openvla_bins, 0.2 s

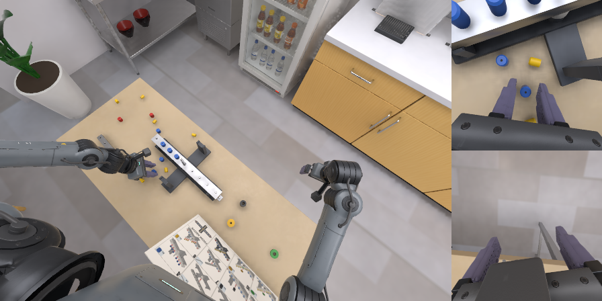R 351 101 736, 9 18 98, 90 41 -16, 94. L -320 86 826, 32 24 92, 31 89 -34, 35. Base. Head 26 69. Camera 1686, 0 -36 -93

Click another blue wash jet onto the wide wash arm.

128 128 128 128 128 128 255 128 131 137 128 128 128 0 128 128 128 128 128
